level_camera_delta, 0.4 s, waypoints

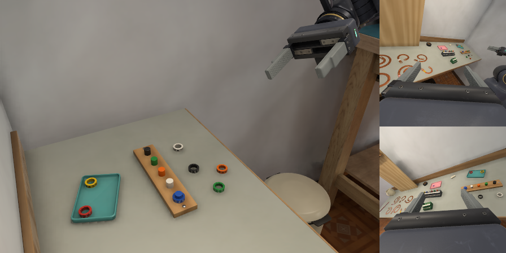R 182 220 516, -65 33 -68, -59 35 73, 92. L 566 194 -16, -92 32 22, 13 -28 95, 110. Camera 1224, 0 54 84, 100 0 0

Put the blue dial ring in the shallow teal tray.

R426546462518520470480 L499500500
